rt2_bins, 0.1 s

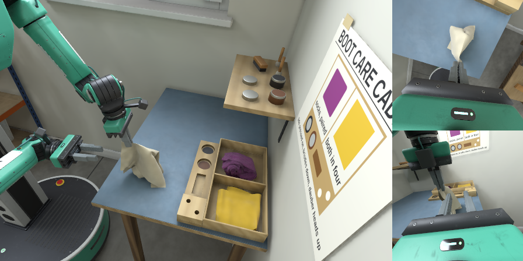R 462 -16 156, 99 12 8, 12 -99 1, 30. L 542 54 163, 19 4 -98, 16 -99 -1, 2. Base. Camera 860 -443 731, -13 74 -66, 97 24 7

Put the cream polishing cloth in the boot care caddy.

0 129 140 127 128 127 126 186 128 128 128 128 128 128 255 128 128 128
